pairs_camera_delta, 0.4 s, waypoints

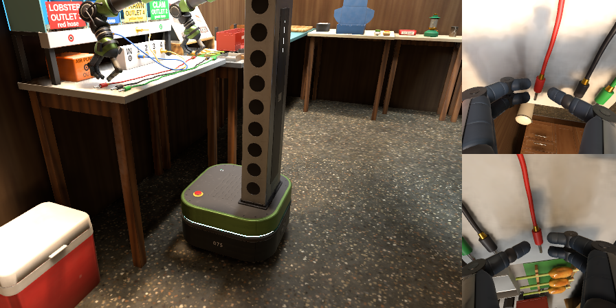R -205 -541 1848, -3 79 62, -93 -24 27, 23, tips 0 -21 130, 12 20 130, -12 20 131. L -470 -273 1262, -18 95 27, 91 26 -32, 23, tips 0 21 129, 12 -20 131, -12 -20 131. Base. Camera 1108, 1 -91 -42

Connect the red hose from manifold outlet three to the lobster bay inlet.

R: position x=-1 y=+26 z=+7 rotation rx=+0.2 ry=-3.5 rz=-1.5 thumb thumb_x=+0 thumb_y=+0 thumb_z=+0 index index_x=+0 index_y=+0 index_z=+0 middle middle_x=+0 middle_y=+0 middle_z=+0 | L: position x=-1 y=+23 z=+12 rotation rx=+0.0 ry=+5.7 rz=+2.6 grip=+1 thumb thumb_x=+0 thumb_y=+0 thumb_z=+1 index index_x=+0 index_y=+0 index_z=+0 middle middle_x=+0 middle_y=+0 middle_z=+0 | base forward=+0 left=+0 turn_left=+0.0
